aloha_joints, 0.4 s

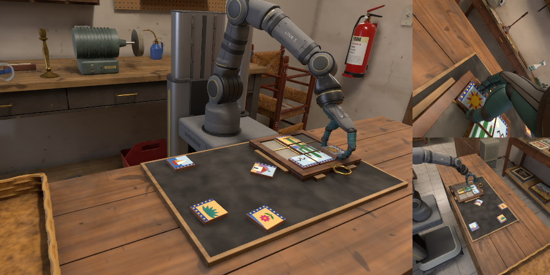R joints -4 5 8 114 -26 31 29, 493 65 45, -5 -11 -99, 100 -1 -5, 48, tips 12 8 105, 18 68 105, 3 68 105. Torso joints 422. Base. Camera 927 -573 372, -79 46 -41, 49 87 5
[-0.077, 0.090, 0.142, 1.994, -0.449, 0.533, 0.508, 0.59, 0.012, 0.008, 0.105, 0.018, 0.068, 0.105, 0.003, 0.068, 0.105, 0.422, 0.000, 0.000, 0.000]

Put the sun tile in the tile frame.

[-0.097, 0.074, 0.133, 2.038, -0.536, 0.471, 0.607, 0.40, 0.014, 0.019, 0.104, 0.018, 0.061, 0.104, 0.003, 0.064, 0.104, 0.422, 0.000, 0.000, 0.000]
